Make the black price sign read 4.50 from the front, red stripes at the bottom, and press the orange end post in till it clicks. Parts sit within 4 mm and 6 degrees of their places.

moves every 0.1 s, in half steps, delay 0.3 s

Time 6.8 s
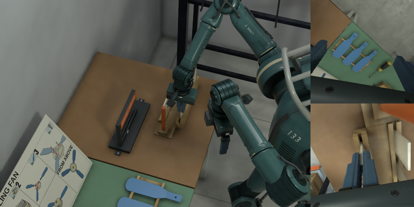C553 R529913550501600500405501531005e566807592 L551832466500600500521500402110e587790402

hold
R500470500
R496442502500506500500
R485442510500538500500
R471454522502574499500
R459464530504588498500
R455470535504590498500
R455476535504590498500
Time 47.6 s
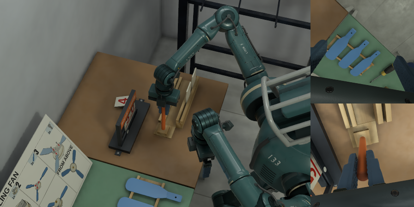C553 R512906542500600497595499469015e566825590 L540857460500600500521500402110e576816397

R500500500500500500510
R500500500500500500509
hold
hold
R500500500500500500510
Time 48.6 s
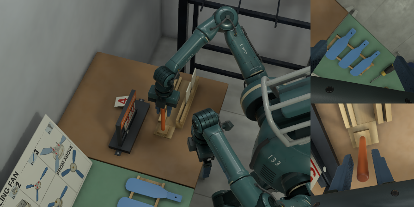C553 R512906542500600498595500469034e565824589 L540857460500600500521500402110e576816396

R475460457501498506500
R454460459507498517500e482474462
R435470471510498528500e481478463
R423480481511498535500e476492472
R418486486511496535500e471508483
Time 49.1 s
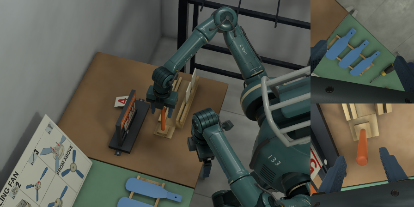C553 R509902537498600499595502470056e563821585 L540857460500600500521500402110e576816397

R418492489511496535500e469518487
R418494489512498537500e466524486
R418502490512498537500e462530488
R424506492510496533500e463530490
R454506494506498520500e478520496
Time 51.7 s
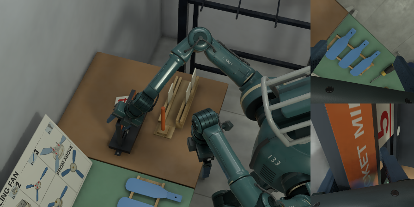C553 R465914533448585511583553481056e542835574 L540857460500600500521500402110e576815396

hold
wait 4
R499498498
hold
hold
hold
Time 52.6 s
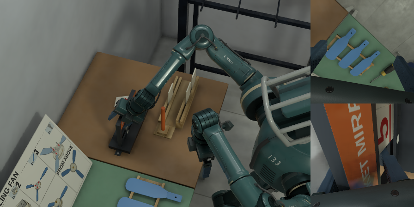C553 R466914536448585511583553481056e544836577 L540857460500600500521500402110e576815396

R503500510
R507500517
R507502519
R505502518
R504500512
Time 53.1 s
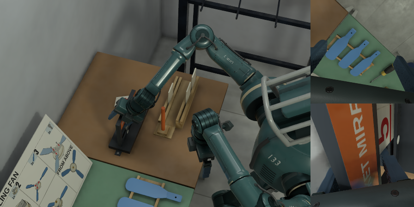C553 R466914537448585511583553481056e544836577 L540857460500600500521500402110e576815396

R502500504
hold
hold
R512480498
R526460498499502498488e523490518
R535454511497502490500
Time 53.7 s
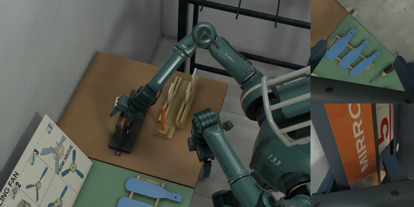C553 R467914540448585511582553481056e546836580 L540857460500600500521500402110e576815396

R537462528495502482500
R531476542493504477500
R526492550492506471500
R520504552491506466500
R520504551492504468500
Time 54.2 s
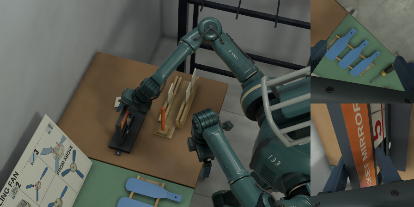C553 R474905543454588510586547479044e552834585 L540857460500600500521500402110e576816396

R520502552491504469500
R520502551491504469500
R520502551491506469500
R519502546492506471500
R513500529495502482500
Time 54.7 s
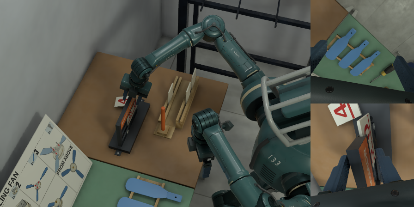C553 R479905557481598504594520473044e555838590 L540857460500600500521500402110e576816396

hold
R500500500502500499500
hold
R498504501500500500486
R499518503500502500500
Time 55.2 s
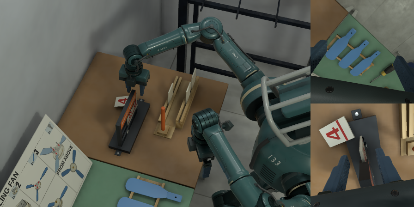C553 R483905566501600498595499470044e553840590 L540857460500600500521500402110e576816396

R499532503503502501476
R499544503
R498544501e494520505
R500528500
R500510500
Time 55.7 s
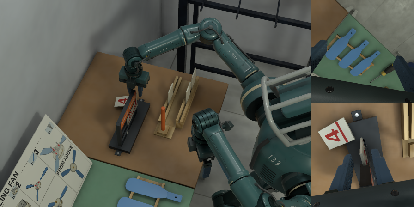C553 R483909567501600500595499469027e553841590 L540857460500600500521500402110e576816396

hold
R500500500500500500480
hold
hold
hold
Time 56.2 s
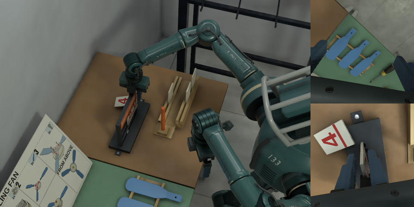C553 R483915567501600500595499469020e552843590 L540857460500600500521500402110e576815396

hold
hold
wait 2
R505500518
R511500535
R516500544
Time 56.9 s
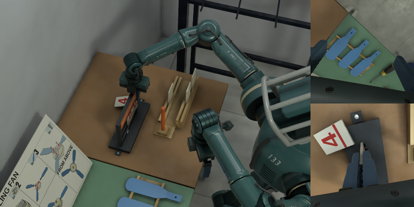C553 R483915567501600500595499469005e552843590 L540857460500600500521500402110e576815396

R519500546
R536496549
R557494554
R571494554
R577498553499500498500e580566555
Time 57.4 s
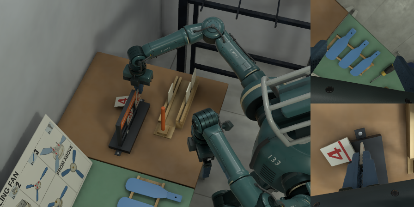C553 R487915577501600500595499469005e557845595 L540857460500600500521500402110e576815396

R579502549e578600550
R579504547498500496500e573620537
R579506547e563632517
R578508543499498498500e557624502
R579514544e559588496
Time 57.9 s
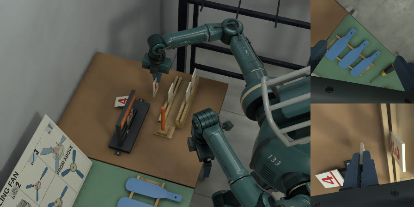C553 R506913591500600499595500469004e577861609 L540857460500600500521500402110e576815396

R575518545e562550497
R549510529e542522499
R517502511
hold
hold
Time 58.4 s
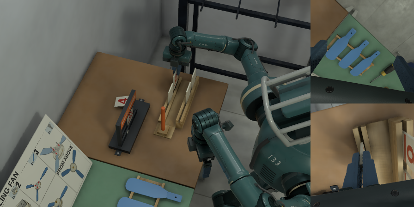C553 R526916603499600499595500469004e594888611 L540857460500600500521500402110e576816396

R498500505502502499500
R496500509503502501500e502490504
R495504507e505486504
R497510504e505494502
R500516500e507498501
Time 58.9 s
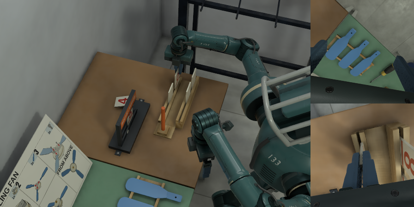C553 R526916605500600500595500469004e596889611 L540857460500600500521500402110e576815396

R500522500e509504500
R500516500
hold
hold
hold
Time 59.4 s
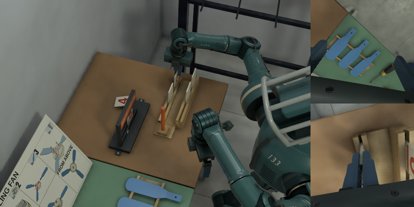C553 R526920605500600500595500469004e597887611 L540857460500600500521500402110e576816396

R500500500500502500516
hold
hold
hold
R500480500500500500514
R500446500e489472506
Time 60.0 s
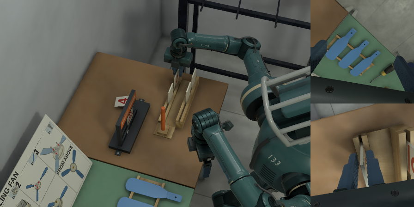C553 R526920605500600500595501468019e597888611 L540857460500600500521500402110e576816396

R486432482503498505527
R466444452504498512500
R451458431504498516500
R447466424507496517500
R446470422507496517500
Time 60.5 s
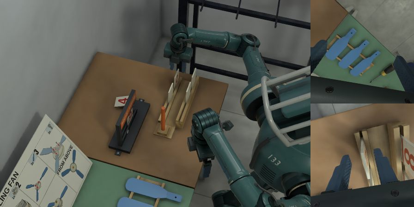C553 R525911604498600501595502468043e595883612 L540857460500600500521500402110e576816396

R443472421505496518500
R442474419503498519500
R442476419503498519500
R443480421505496518500
R441480420505496518500
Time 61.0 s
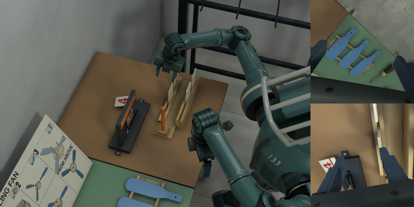C553 R511902583483598506594518472056e584871612 L540857460500600500521500402110e576816396

R441482420503496519500e442446467
R441486420503496519500
R438492419503496519500
R437494422503496519500
R437502422504496521500
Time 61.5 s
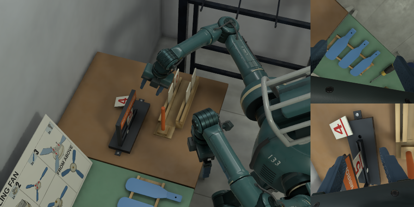C553 R495896561467594509591534476056e569854605 L540857460500600500521500402110e576816396

R435512423504496521500
R450514443503498514500
R475508473
hold
R499500503499500503500
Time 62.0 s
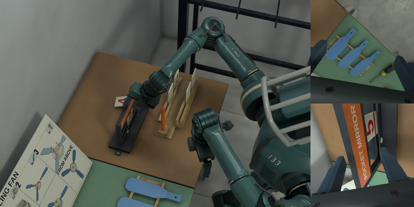C553 R479896539451587511584550480056e553842591 L540857460500600500521500402110e576816396

hold
hold
R481524507501498502500
R466548513e487502489
R465554516501500502500e486500487
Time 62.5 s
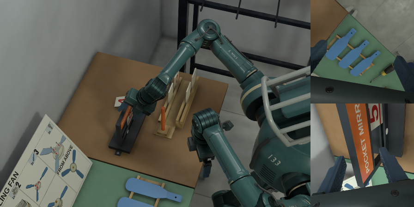C553 R476898535448585511583553480056e550841588 L540857460500600500521500402110e576816396

R471544513
R476540510e486504487
R479538511e488498486
R489522514e499498498
R502508521
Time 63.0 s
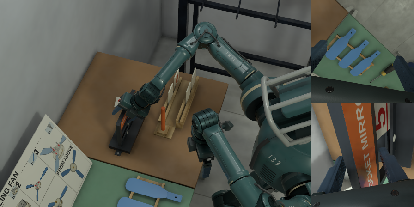C553 R469908538447584511582554481056e547843586 L540857460500600500521500402110e576815396

R508500529
R510500533
R513500534
R514502536
R512502537
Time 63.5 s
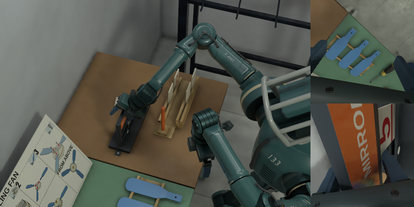C553 R467913543447584511582554481056e548843586 L540857460500600500521500402110e576815396

R512498532
R519480515
R526462502499500498488
R531456504497502490500
R531464513494504480500
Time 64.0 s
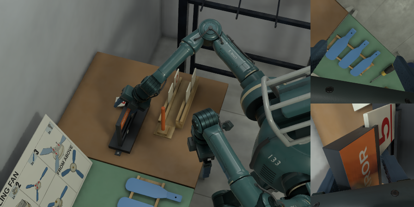C553 R470913552447584511582554481056e554845593 L540857460500600500521500402110e576816396

R524478521493504474500
R518488527492504471500
R515500528491506469500
R512504528492506468500
R512502528492504468500
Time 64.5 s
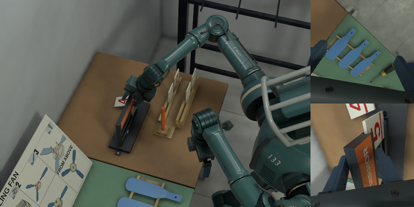C553 R478904556458590509587543478044e559844597 L540857460500600500521500402110e576816396

R511500526491504469500
R511500526492506471500
R510500524492504472500
R507500514495502482500
R503500505
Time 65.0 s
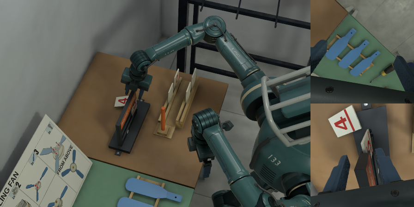C553 R481904563487599502595513472044e556843594 L540857460500600500521500402110e576815396

hold
hold
R499518498502500499486
R499536498502502499476e494516501
R499548498
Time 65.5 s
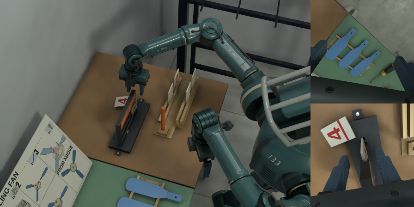C553 R483904567500600499595499469044e553843591 L540857460500600500521500402110e576815396

R500546500
R500528500
hold
hold
R500500500500500500480
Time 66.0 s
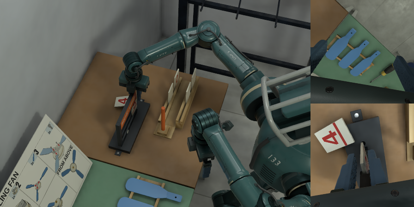C553 R483914566501600500595499468020e552846591 L540857460500600500521500402110e576816396

hold
hold
hold
hold
hold
hold
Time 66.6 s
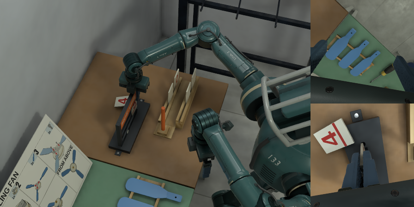C553 R483914566501600500595499469005e552846591 L540857460500600500521500402110e576816396

hold
R503500514
R508500528
R511500535
R511500535
R510502533500500500500
R516500530
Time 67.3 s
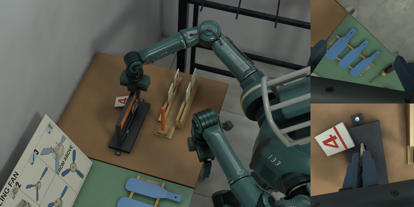C553 R483914569501600500595499469005e553847593 L540857460500600500521500402110e576816396

R541494515
R567490495
R582492476501500502500
R587498464
R586506462
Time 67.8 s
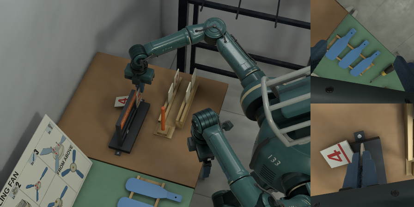C553 R489914577500600500595500469005e560849599 L540857460500600500521500402110e576816396

R576510468
R544508480500500500500
R516504492
hold
hold
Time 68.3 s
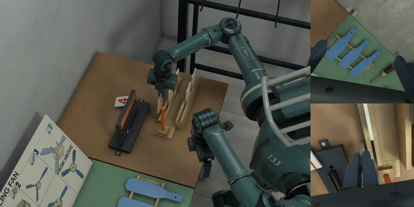C553 R511914569498600500595502469004e575860609 L540857460500600500521500402110e576816396

R502504499499500498500
R504508498498500496500
R504510498
R504510498497500499500
R504512498
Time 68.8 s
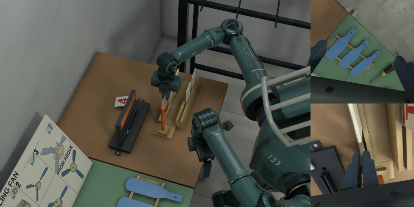C553 R513915568499600500595501469004e576861609 L540857460500600500521500402110e576816396

R502514499
R500518500
R500522500
R500514500
R500504500
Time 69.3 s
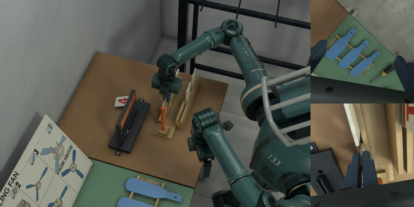C553 R514918567500600499595500469004e577862609 L540857460500600500521500402110e576816396

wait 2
R500500500502500499516
hold
R500500500500500500500
hold
R500482500500500500514
